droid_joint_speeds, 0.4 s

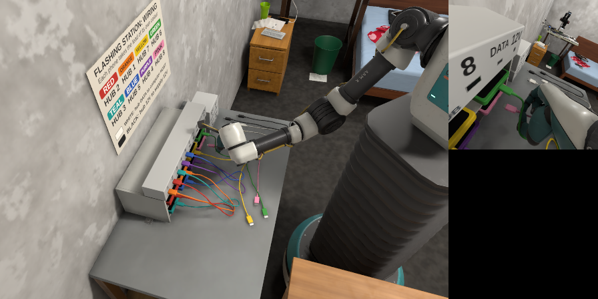R joints 23 11 61 -26 -95 133, 448 -452 834, 24 -16 -96, -67 -74 -4, 0, tips 17 38 107, 19 51 108, 7 45 65, -10 42 58, -22 41 52. Torso joints 438. Base. Camera 811 270 1768, -31 -57 -76, -88 47 0

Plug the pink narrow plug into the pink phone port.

[0.09, -0.02, -0.20, -0.12, 0.02, 0.08, 1.00, 0.000, 0.013, -0.007, 0.003, -0.011, -0.009, 0.000, 0.000, -0.003, 0.000, 0.003, -0.002, -0.001, 0.000, -0.002, 0.000, 0.000, 0.000, 0.000]
